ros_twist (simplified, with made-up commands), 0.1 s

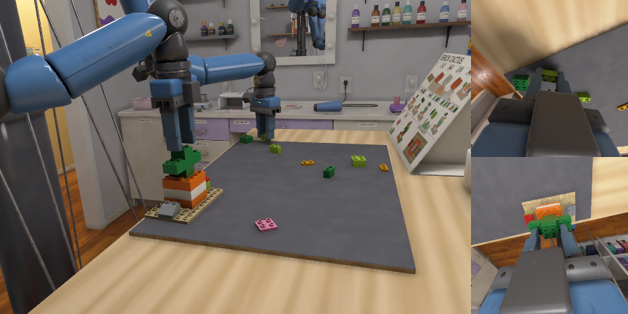R 261 -8 145, 2 1 -100, -21 -98 -2, 43. L 376 478 38, 0 0 -100, 75 -66 0, 30. Base. Camera 497 -671 321, -18 94 -29, 98 18 -5

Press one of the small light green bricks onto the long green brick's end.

right_twist: {linear: {x: 0.016, y: -0.148, z: 0.065}, angular: {x: 0.07, y: -0.12, z: -0.16}}
right_gripper: {position: 0.043}
left_twist: {linear: {x: 0.034, y: -0.139, z: 0.107}, angular: {x: 0.01, y: 0.03, z: -0.92}}
left_gripper: {position: 0.001}
cmd_vel: {linear: {x: 0.000, y: 0.000}, angular: {z: 0.00}}
